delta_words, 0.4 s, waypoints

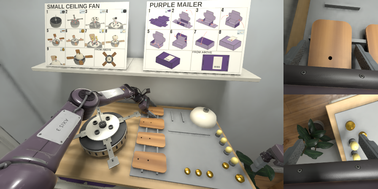R 460 437 155, 0 100 0, -95 0 32, 110. L 89 534 574, 74 67 -10, -13 0 -99, 97. Base. Head 19 34. Camera 1379, 0 57 83, 100 0 0

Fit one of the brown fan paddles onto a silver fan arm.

R right 0 L right 0 close 38 B500500500
